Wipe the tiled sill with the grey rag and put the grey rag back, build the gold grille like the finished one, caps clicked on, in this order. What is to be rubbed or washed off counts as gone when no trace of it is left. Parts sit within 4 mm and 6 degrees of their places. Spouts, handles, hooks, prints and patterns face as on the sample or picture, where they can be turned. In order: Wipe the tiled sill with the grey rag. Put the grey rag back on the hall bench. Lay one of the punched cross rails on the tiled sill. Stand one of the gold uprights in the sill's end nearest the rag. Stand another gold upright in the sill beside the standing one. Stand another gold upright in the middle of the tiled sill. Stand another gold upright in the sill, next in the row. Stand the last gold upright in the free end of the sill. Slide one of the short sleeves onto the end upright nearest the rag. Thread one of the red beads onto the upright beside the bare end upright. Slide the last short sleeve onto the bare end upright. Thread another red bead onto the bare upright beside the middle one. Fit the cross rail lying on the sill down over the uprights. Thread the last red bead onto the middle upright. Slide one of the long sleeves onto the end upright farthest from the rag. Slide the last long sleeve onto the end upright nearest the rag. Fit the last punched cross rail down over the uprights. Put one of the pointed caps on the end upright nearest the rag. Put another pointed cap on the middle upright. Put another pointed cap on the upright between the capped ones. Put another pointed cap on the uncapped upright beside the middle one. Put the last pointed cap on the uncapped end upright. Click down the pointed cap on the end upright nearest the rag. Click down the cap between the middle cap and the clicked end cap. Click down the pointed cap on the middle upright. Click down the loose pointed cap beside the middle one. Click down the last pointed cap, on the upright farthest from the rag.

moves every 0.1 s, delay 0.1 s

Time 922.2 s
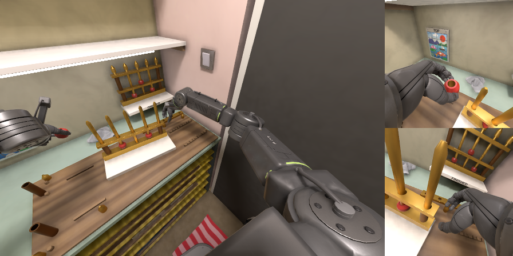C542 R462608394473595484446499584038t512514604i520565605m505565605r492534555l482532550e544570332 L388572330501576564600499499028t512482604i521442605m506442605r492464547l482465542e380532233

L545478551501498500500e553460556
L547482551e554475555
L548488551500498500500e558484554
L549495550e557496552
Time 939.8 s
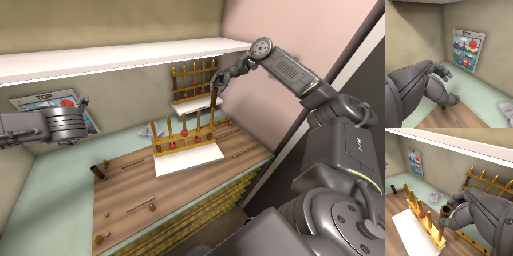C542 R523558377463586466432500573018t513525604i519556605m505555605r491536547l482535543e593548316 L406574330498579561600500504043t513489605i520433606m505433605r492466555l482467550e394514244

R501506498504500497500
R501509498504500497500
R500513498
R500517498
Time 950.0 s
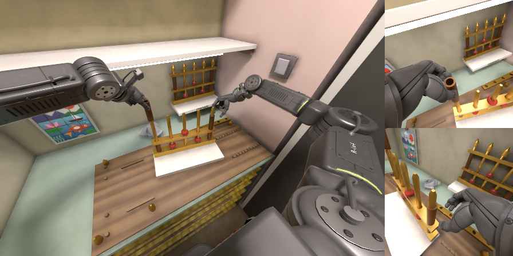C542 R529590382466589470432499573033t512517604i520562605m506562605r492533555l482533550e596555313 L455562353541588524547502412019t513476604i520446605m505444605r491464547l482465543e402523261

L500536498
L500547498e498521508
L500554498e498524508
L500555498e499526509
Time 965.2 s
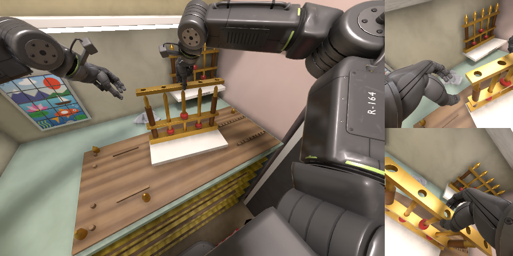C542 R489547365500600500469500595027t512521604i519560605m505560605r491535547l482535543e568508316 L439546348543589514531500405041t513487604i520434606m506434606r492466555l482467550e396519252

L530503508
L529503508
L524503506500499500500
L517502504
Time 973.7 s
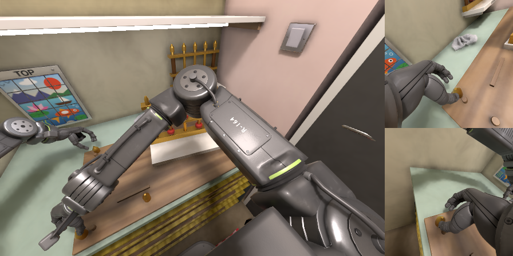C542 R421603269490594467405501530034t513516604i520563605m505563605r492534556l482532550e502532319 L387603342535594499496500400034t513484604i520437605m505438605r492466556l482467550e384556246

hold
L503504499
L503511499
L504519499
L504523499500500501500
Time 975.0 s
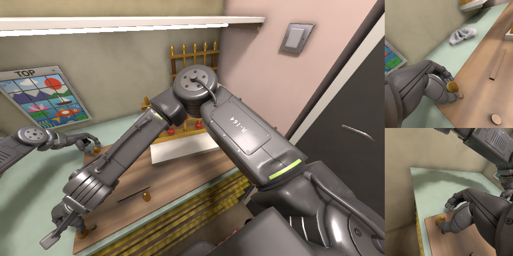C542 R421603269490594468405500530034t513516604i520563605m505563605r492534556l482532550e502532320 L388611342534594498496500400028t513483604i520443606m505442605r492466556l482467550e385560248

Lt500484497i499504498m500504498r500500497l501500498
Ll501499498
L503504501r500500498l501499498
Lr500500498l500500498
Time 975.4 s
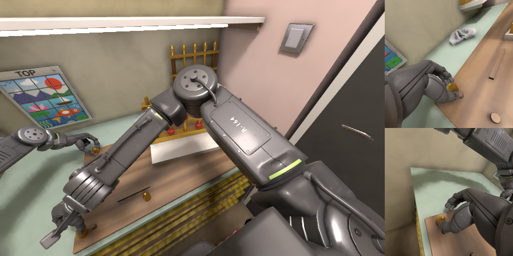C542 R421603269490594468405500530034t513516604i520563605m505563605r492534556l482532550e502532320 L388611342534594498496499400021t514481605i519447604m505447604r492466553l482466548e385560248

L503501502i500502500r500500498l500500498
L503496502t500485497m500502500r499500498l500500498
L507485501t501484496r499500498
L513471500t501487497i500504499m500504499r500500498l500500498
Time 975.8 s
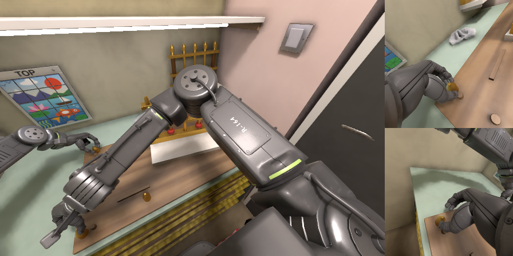C542 R421603269490594467405501530034t513516604i520563605m505563605r492534556l482532550e502532320 L389611342534594498496499400019t513477604i519446605m505446604r492466550l482466545e385560248

L523457499i499507498m500506497r500499498e495476496
Re500500500 L535450498t501490498m500507498l500499498e497470496
L544448499e499468500
L549448501e502469503
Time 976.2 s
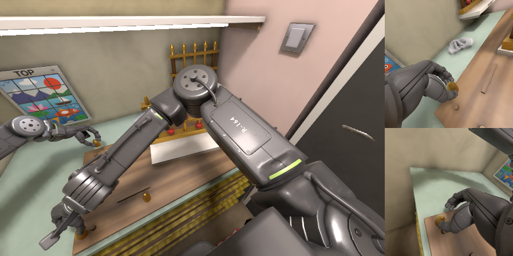C542 R421603269490594467405500530034t513516604i520563605m505563605r492534556l482532550e502532320 L396598342534594499496500400018t513477604i520447605m506446604r492466548l482466543e383554245

L551448503t502488497m499505498r500499499e505470505
L552449504e509470511
L552449504e512470514
L553450505e515470516
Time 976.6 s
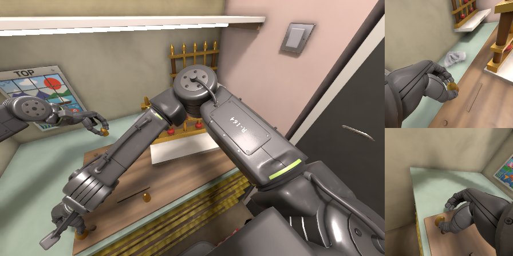C542 R421603269490594467405501530034t513516604i520563605m505563605r492534556l482532550e502532319 L412582343534594499496500400018t513477605i519447605m505447605r492465547l482465543e384544246

L553450507
L554451508
L554451509
L554452511
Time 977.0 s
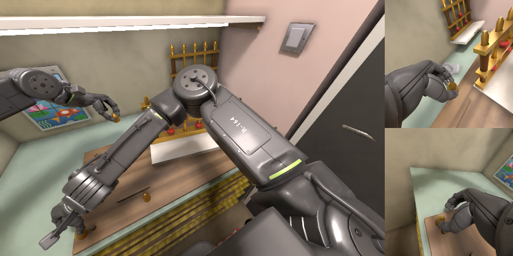C542 R421603269490594467405501530034t513516604i520563605m505563605r492534556l482532550e502532319 L428566346534594499496500400018t513477605i519447605m505447604r492465547l482465543e389534251

L553453512
L552455513e535474525
L549460513e536476523
L544468513e534482521
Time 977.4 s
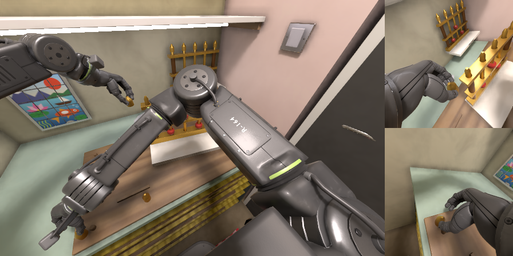C542 R421603269490594467405501530034t513516604i520563605m505563605r492534556l482532550e502532319 L444552350534594499496500400018t513477605i519447605m505447604r492465547l482465543e398525258

L535479511e528488517
L525491508
L515498505
L508501502
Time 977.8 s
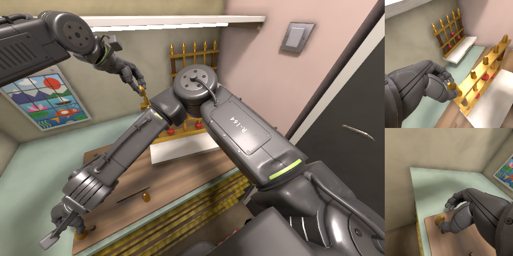C542 R421602269490594467405500530034t513516604i520563605m505563605r492534556l482532550e502532319 L455545354534594498496500400018t513477605i519447605m505447604r492465547l482465543e407520264

hold
hold
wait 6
L499502501499500501500
L497505504498500503500
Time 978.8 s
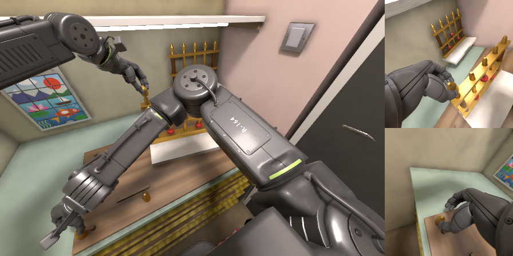C542 R421603269490594467405500530034t513516604i520563605m505563605r492534556l482532550e502532319 L456546354534594499496500400018t513477605i519447605m505447604r492465547l482465543e409520265

L497510504
L499513503
L500514501
L501513500500500501500
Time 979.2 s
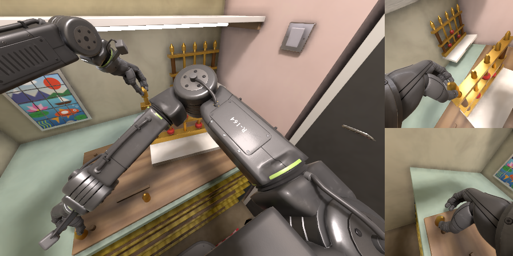C542 R421603269490594467405500530034t513516604i520563605m505563605r492534556l482532550e502532319 L455548356532595497496498400018t514477605i519447605m505447604r492465547l482465543e409521266

L501510500
Lt501491498i499505499r500499499
Lt501492498m500504498
L501502499t501491498
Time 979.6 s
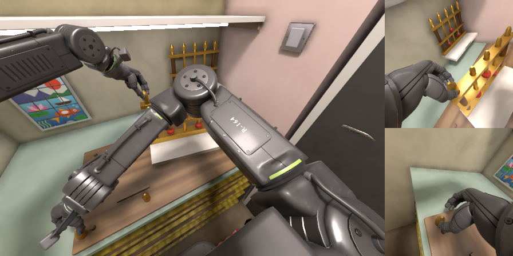C542 R421603269490594467405500530034t513516604i520563605m505563605r492534556l482532550e502532319 L455551356531595497496498400018t514477605i519447605m505447604r492464547l482465543e409522266

Lt500489497i499506498m500504498
hold
R501500499 Lt500491498i500504499m500503499
R501505499 Lt500497500i500501500m500501500
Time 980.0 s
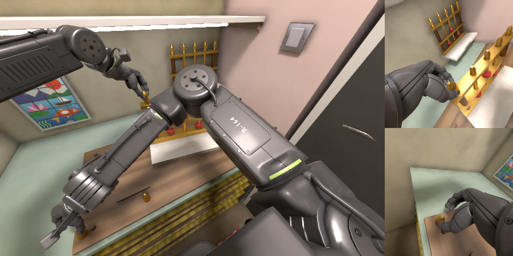C542 R421603269490594467405500530034t513516604i520563605m505563605r492534556l482532550e502532319 L455552356531595497496498400017t515477605i519447605m505448603r492464547l482465543e409523266

R501511498500499501500 Lt500501500i500499500m500499500
R501519498 Lt500501500i500499500
R501524497e497529505 Lt500502500i500498500m500498500
R501523497e498530505 Lt500502500i500497500m500497500
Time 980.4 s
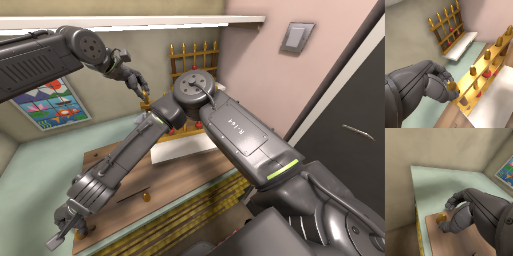C542 R421606268490594467404500529034t513516604i520563605m505563605r492534556l482532550e501535320 L455552356531595497496498400021t515479605i519446605m505447603r492464547l482465543e409523266

R501518497t500502500i500498500m500497499e500527505 L500499499t500505500i500494500m500495501r500501501l500500501
R501511498t500508500i500492500m500491499e499518502 L498495499t499503499m500495501r500503503l501502502
Rt500504500i500496500m500497500e501510502 L496491500i500496500m500495501r500500504l500501503
Rt500505500m500498500r500500499 L492485500t498500500r500501503
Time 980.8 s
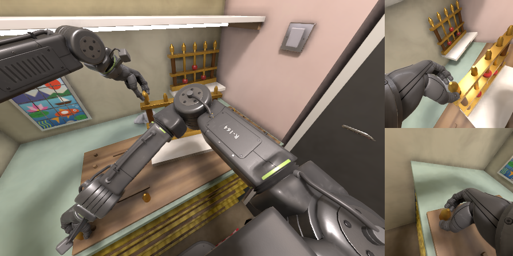C542 R421612268490594467404500529025t513520604i520558605m505557605r492534556l482532550e501543321 L454552356531595497496498400030t514483604i519440605m505441604r492466549l482466544e409523266

Rt500500501i500499500m500499500r500499500 L489482500r500500505l500500505
Rt500503500i500496500m500496500r500500501 L490482500
Rt500504500m500496500r500500501 L492486500r500500504
Ri500496500m500496500
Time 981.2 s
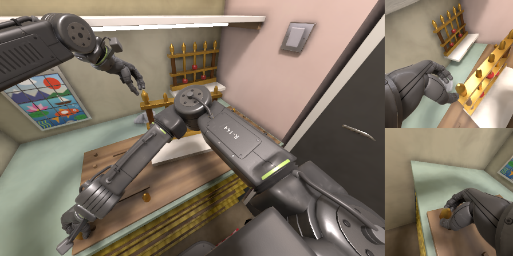C542 R421612268490594467404500529021t513522605i520556605m505555605r492534556l482532550e501544321 L451546356531595497496498400032t513483605i519439605m505439605r492466554l482467549e409521266

R501498499t500504499i500499500m500500499r500500499
R501493499t500508498i500497499m500498499r500500498l500501499 L500498499
R502485500t501512496i499496498m500496498r500500497l500500498
R509474507500502500500t501511497i499495498
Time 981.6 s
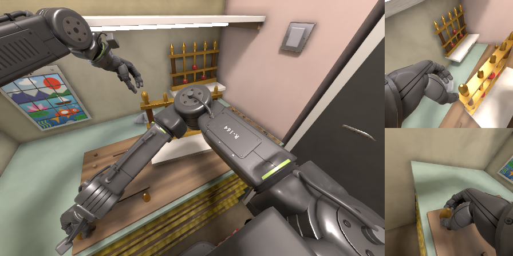C542 R421611268490594467404500529019t513524604i520555605m506555605r492534555l482533549e501544321 L450545356531595497496498400032t513483605i519439605m505439605r492466555l482467550e410521266

R518464515500504500500t501511497i499493498m499494498r500500498l501500498
R529459525500506500500r500500498l501500498e539465514
R537456533500507500500r500500498e550463515
R542457540500507500500r500500498l500500498e559463514
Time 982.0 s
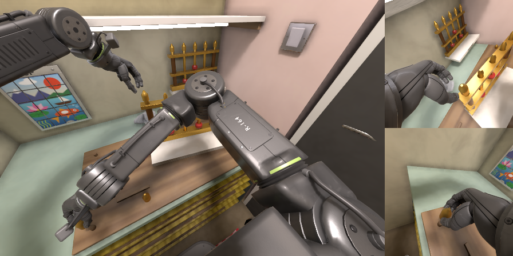C542 R426600273488594468406499533017t513525604i520555605m505554605r492534552l483533547e507536324 L450545356531595497496498400032t513483605i519439605m505439605r492466555l482467550e410521266

R544457543500507500500e565466511
R545458545500508500500r500500498l500500498e569469507
R545460546500508499500e570474503
R544461548500508499500e570479499
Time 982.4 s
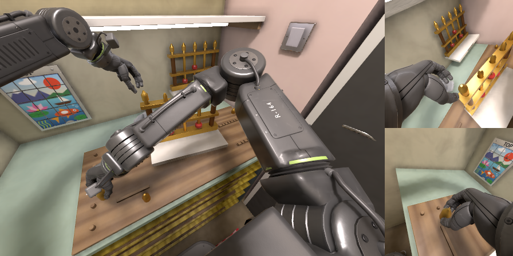C542 R439587287485594469409499541017t513525604i520555605m505554605r492533550l482533544e527525328 L450545356531595497496498400032t513483605i519439605m505439605r492466555l482467550e409521266

R543462549500508499500r500501498l500501499e569485496
R543462550500508500500e567492493
R542463551500508500500e564498491
R541464551500508500500e559503490
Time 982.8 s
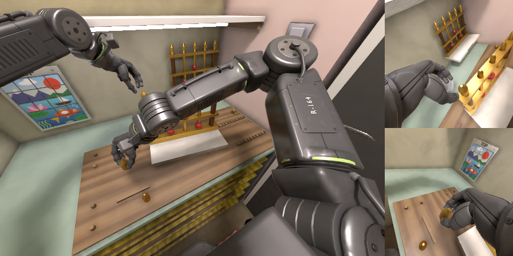C542 R451577301483594470412499548017t513525604i520555605m505554605r492534548l482534543e549520327 L450545356531595497496498400032t513483605i519439605m505439605r492466555l482467550e409521266

R541464552500508499500e553507489
R540465554500508499500r499501499l500501500e547509489
R539465555500508499500e540510489
R538467556500508500500e534510490
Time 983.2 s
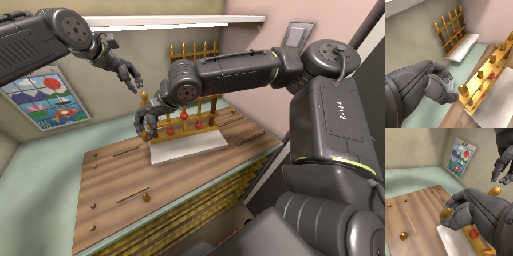C542 R465564321480594472418499557017t513525604i520555605m505554605r492535547l482534543e567521324 L450545356531595497496498400032t513483605i519439605m505439605r492466555l482467550e409521266

R538467557500508500500e527509491
R537469558500508500500e521508493
R536470559500508499500e514506495
R534472559500508499500e508504497
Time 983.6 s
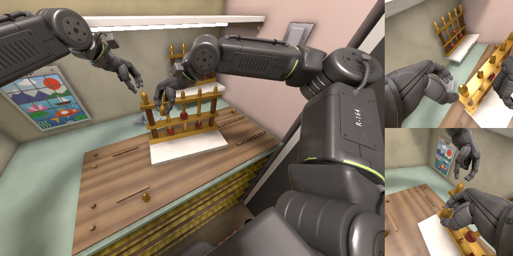C542 R475555337478594473422499563017t513525604i520555605m505554605r491535547l482535543e577524321 L450545356531595497496498400032t513483605i519439605m505439605r492466555l482467550e409521266

R532474558500508499500e503502499
R528479553501507500500e499501501
R523485546501506500500
R516493534501505500500
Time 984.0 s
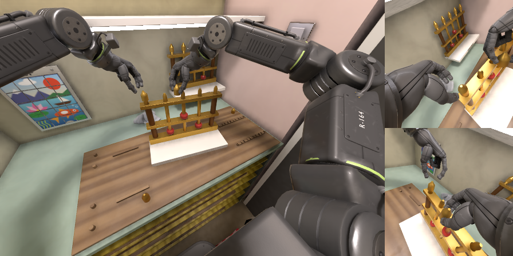C542 R486546357475594475428500570017t513525604i520555605m505554605r491535547l482535543e579525320 L450545356531595497496498400032t513483605i519439605m505439605r492466555l482467550e409521266

R510499523
R505502512
hold
R501500501501501499500
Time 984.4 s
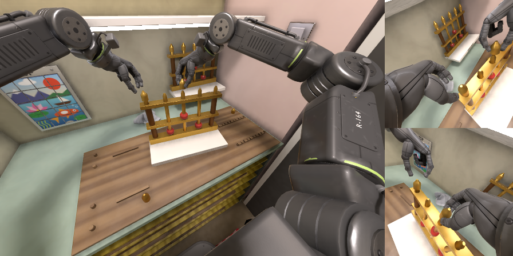C542 R490546365475594476431500572017t513525604i520555605m505554605r491535547l482535543e579526321 L450545356531595497496498400032t513483605i519439605m505439605r492466555l482467550e409521266

hold
hold
hold
hold
hold
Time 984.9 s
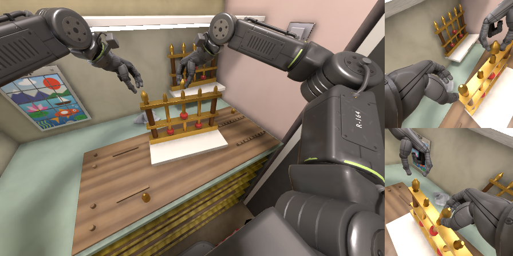C542 R490546366475594477431500573017t513525604i520555605m505554605r491535547l482535543e579526321 L450545356531595497496498400032t513483605i519439605m505439605r492466555l482467550e409521266

R498499498
R497499497 L499499497
hold
hold
L499499498
